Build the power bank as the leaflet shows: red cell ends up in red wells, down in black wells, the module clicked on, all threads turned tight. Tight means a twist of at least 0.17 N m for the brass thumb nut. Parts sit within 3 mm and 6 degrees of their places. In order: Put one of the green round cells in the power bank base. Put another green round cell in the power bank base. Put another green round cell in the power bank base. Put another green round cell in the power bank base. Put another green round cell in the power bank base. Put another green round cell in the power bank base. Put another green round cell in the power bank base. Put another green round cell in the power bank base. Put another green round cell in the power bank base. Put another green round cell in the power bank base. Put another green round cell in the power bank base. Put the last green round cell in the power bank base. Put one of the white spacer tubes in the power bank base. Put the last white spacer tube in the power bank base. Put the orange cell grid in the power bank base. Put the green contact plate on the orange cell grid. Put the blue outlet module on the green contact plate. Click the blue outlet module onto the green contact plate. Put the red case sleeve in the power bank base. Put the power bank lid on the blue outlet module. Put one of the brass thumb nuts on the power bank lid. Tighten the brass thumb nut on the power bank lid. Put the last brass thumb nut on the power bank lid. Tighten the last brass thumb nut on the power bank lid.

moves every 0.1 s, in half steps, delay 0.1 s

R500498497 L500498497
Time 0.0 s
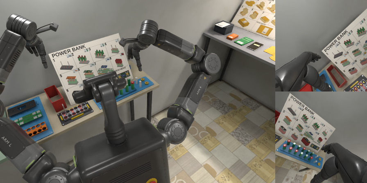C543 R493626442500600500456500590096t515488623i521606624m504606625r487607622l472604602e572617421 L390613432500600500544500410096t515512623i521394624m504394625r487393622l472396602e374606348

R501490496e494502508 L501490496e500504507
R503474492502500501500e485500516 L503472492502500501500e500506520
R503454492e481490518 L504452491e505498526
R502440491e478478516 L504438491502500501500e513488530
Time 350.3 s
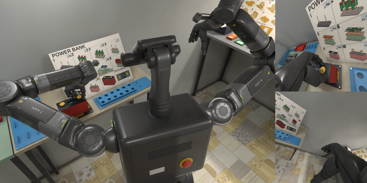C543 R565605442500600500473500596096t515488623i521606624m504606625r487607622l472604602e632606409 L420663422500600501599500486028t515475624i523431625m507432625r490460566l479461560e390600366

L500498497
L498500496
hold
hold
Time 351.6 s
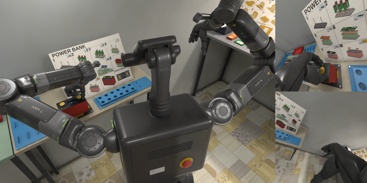C543 R566605442500600500473500596096t515488623i521606624m504606625r487607622l472604602e632606409 L420663422500600500581500442020t516471625i523437625m507435625r490460566l479461560e383606350

L500498497500614500500t504459479i497518492m499521490
L498498499503608500500t503461480i497518492r500500497l501500497
L497498500503602500500t501464482i498517493r500500497l501499497
L497498500503598500500t500466484i498516494m498518492
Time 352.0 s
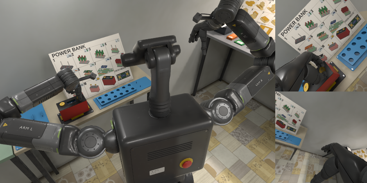C543 R565604442500600500473500596096t515488623i521606624m504606625r487607622l472604602e632606408 L421664422500600499519499402014t519467624i523439624m508437625r490460563l479461557e379617332

L499498502501596498500t499469486i498514495m498516493r500500497l500500498
L499498502501594498500t498473488i498511496m498514494r500500497l500500498e502502497
L499498502500594500500t497479492i499508497m498511495l500500498
L499498502500596500500t496482494i499507498m499510497r500499497l500499498e497500538
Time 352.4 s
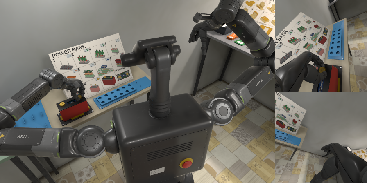C543 R565604442500600500473500596096t515488623i521606624m504606625r487607622l472604602e632606408 L420664422499600500455499411014t518467624i524439625m507437625r490460559l479460554e379619330

L500498503498600499500t496484494i498506498m499509496l500499498
L500498503500610497500
L502498501500618497500r500499499l500499499
L502498501500622497500t497480493i499508498m500511496l500499499
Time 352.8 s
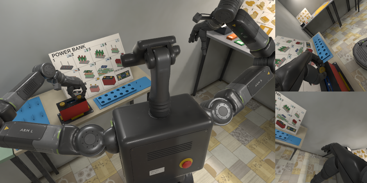C543 R565604442500600500473500596096t515488623i521606624m504606625r487607622l472604602e632606409 L420664422499600500408499461015t517468624i523438625m506437625r490459557l478459552e380618343

L503498502498624499500t498473489i499512496m500514494r499499499
L503498502500624500500t498471487i498513495m500515493r499499499e533484610
L504498501500610500500t498481493i499508497m500510496r500499500e534478591
L504496501497566500500t499496499i499501500m500502499r501500500
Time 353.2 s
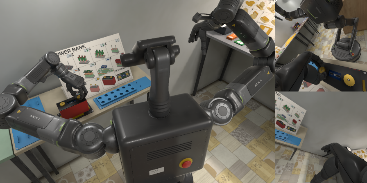C543 R565604442500600500473500596096t515488623i521606624m504606625r487607622l472604602e632606409 L420664422500600501409499541014t517468624i523439625m506437625r490458556l478458551e385616363

L504496498497528500500t500501500i500499500m500499500
L504498498t500501500i500498500m499498500
L502498497500486500500t499501500i500498500m499498500
L503498500500444500500t499502500i500497500m500497500
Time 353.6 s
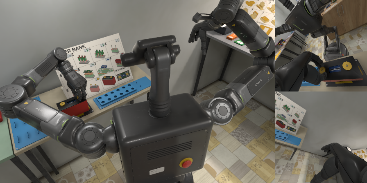C543 R565605442500600500473500596096t515488623i521606624m504606625r487607622l472604602e632606408 L420663422500600500419500558019t518471624i524437625m506436625r491458556l478458551e386615365

L501498498500404500500t499502499i500497500m500497500e472504424
Re496502505 L500498497500384500500t499502499
L498498496501380498500
L500500497501378498500e478520396
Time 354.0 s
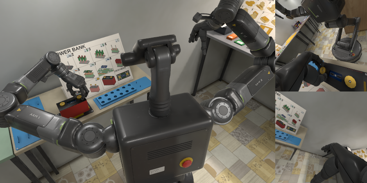C543 R565604442500600500473500596096t515488623i521606624m504606625r487607622l472604602e632606409 L420663422499600500400499499025t517473624i524434625m505433625r491458556l478458551e380617348

L500498500503380500500
L501498498503386500500
L501498498501396498500
L501498498501402498500
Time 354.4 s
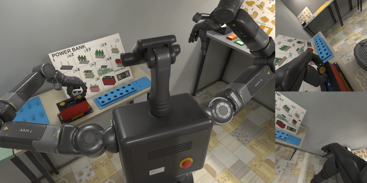C543 R565604442500600500473500596096t515488623i521606624m504606625r487607622l472604602e632606409 L420664422499600500431499427025t517473623i524434625m505433625r491458556l478458551e379621332

L500498500500404500500
L500498500500404500500i500499500r500501504l500501501e504490495
L500498500500404500500t499501500
L500498500500404500500t499501500l500501501
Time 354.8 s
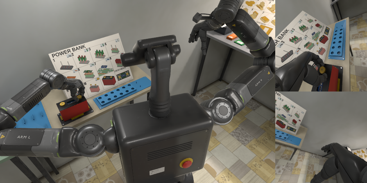C543 R565604442500600500473500596096t515488623i521606624m504606625r487607622l472604602e632606409 L420664422500600500489500401025t517473623i524434625m505433625r491459558l478459551e379619330

L500498500500398500500t499501501r499501503l501502503
L502498501502390501500i500499500m501499500r499502503l501501505
L502498501502382501500t499500501r500502503l500500504e523440610
L502498501500380500500r500500502l500500503
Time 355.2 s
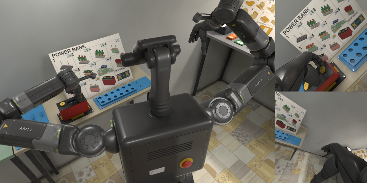C543 R565604442500600500473500596096t515488623i521606624m504606625r487607622l472604602e632606409 L420663422500600500557500418027t516475624i524433625m506432625r490460562l479461555e381612346

L500498500499378502500
L500500500499378502500r500499501l501500501e556442612
L501498498499406502500r500500502l501500502e551442578
L500498497499450502500
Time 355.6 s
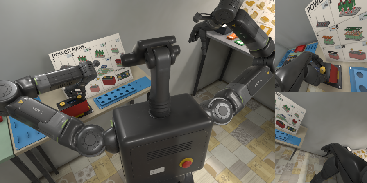C543 R565604442500600500473500596096t515488623i521606624m504606625r487607622l472604602e632606409 L420663422500600501599501484027t515474624i524432625m506432625r490460564l479461557e390601366

Lr500500501
Li500500501
hold
Lt500496499i500502500m500503500r500500501
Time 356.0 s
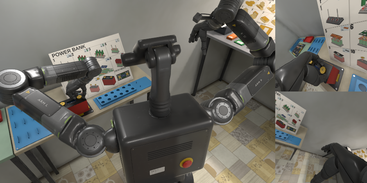C543 R565605442500600500473500596096t515488623i521606624m504606625r487607622l472604602e632606409 L420663422499600500600501497028t515474625i524432625m506432625r490460565l479461559e392599367

Lt500494500i500506500m500504501
Lm500504500
Lt500501500i500505500m500505500
L498500499501510498500t501490497i499505498m500505498r500500499
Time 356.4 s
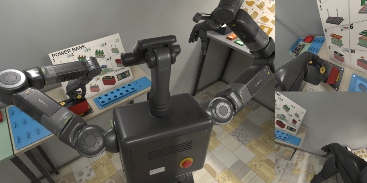C543 R566605442500600500473500596096t515488623i521606624m504606625r487607622l472604602e632606409 L420663422499600500600501497020t515471625i524436626m506436625r490460566l479461559e392599367

L498500499500548497500t503472489i498513495m499512494r500500497l500500498
L500498497498588499500t505459479i497519491m499517490e463520427
L500498497500612500500t505461480i497520492m499516492r500500497l501500497
L498498499502618501500t505461480i497522491m499517492r500500497e454550385
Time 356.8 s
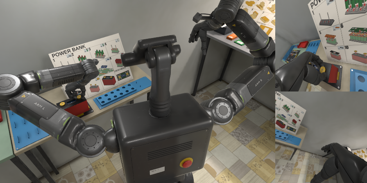C543 R566605442500600500473500596096t515488623i521606624m504606625r487607622l472604602e632606409 L420664422500600499591500459015t516468623i524437625m506439624r490460564l479461557e385603355

L500498500500616500500r500500497l501500498
L500498500500610500500t504465483i497520492m500515493r500500497l500500498
L500498500500590500500t503469486i496517494m501512495r500500497l500500498
L500498500503568500500t501474489i496514495m501510495l500500498
